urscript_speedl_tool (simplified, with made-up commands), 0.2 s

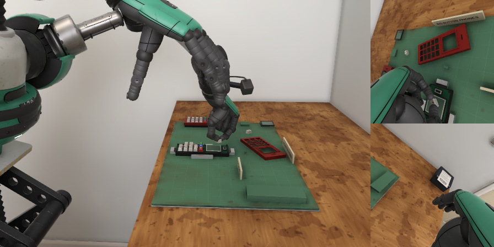R -13 110 479, 0 100 0, 100 0 -7, 96, tips 15 -12 123, 21 106 124, 4 106 125, -13 107 122, -28 104 102. L 81 324 853, -27 96 -3, -67 -21 -71, 2, tips 18 -33 107, 18 -57 108, 7 -44 67, -10 -41 59, -22 -40 54. Base. Camera 365, 0 31 95, 100 0 0

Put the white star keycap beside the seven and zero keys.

right: speedl(in_tool([0.000, 0.000, 0.000, 0.00, 0.00, 0.00]), a=5)
right: rq_move(0)
right: set_thumb([0.000, 0.000, 0.000])
right: set_index([0.000, 0.000, 0.000])
right: set_middle([0.000, 0.000, 0.000])
right: set_ring([0.000, 0.000, 0.000])
right: set_little([0.000, 0.000, 0.000])
left: speedl(in_tool([-0.174, 0.058, 0.045, -0.46, 0.31, -1.20]), a=5)
left: rq_move(255)
left: set_thumb([0.000, 0.000, 0.000])
left: set_index([0.000, 0.000, 0.000])
left: set_middle([0.000, 0.000, 0.000])
left: set_ring([0.000, 0.000, 0.000])
left: set_little([0.000, 0.000, 0.000])
set_base([0.000, 0.000, 0.00])
